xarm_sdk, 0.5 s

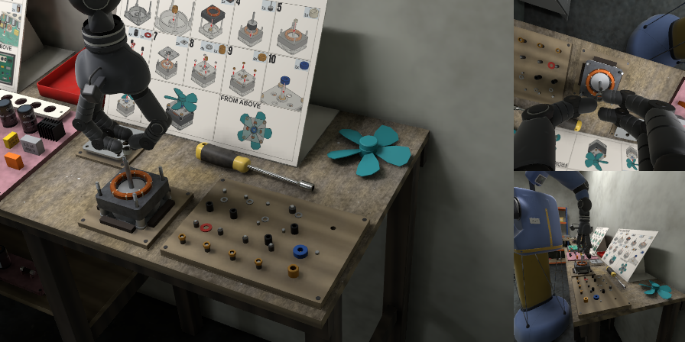R 618 22 111, -1 0 -100, -94 35 1, 3, tips 0 -15 159, 15 13 161, -15 9 159. Camera 787 -917 766, 2 79 -62, 99 -9 -7
arm.set_servo_cartesian([617.7, 21.8, 110.9, 179.6, -0.4, -110.8])
arm.set_gripper_position(17)
arm.move_thumb(0.0, -14.8, 159.2)
arm.move_index(15.2, 12.9, 161.0)
arm.move_middle(-15.2, 8.5, 159.4)

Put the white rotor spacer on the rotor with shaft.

arm.set_servo_cartesian([615.0, 15.6, 109.1, 179.6, -0.3, -110.8])
arm.set_gripper_position(0)
arm.move_thumb(0.0, -12.6, 158.7)
arm.move_index(15.2, 8.2, 158.2)
arm.move_middle(-15.2, 7.9, 159.4)
